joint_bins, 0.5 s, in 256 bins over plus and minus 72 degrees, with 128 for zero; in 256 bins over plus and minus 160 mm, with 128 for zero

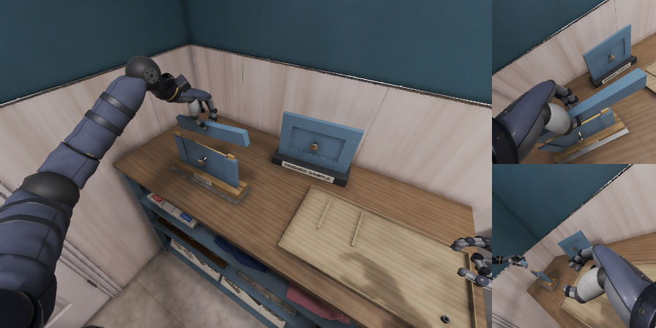R joints -24 39 32 112 122 -57 6, 410 -322 260, 13 97 -19, 99 -11 12, 36, tips 15 21 124, 23 72 126, 6 72 125, -10 40 66, -22 39 60. L joints 57 47 -31 86 71 -76 6, 638 290 306, 3 -22 -98, -94 32 -10, 14, tips 15 -32 124, 24 -60 126, 6 -61 125, -10 -43 56, -22 -42 51. Torso joints 800. Base. Head 16 43. Camera 130 23 667, 70 20 -68, 28 -96 0

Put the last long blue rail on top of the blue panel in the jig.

128 128 128 128 128 128 128 95 128 128 128 128 128 128 128 128 128 128 128 128 128 128 128 134 122 118 105 113 131 112 0 128 128 128 128 128 128 128 128 128 128 128 128 128 128 128 128 128 128 128 128 128
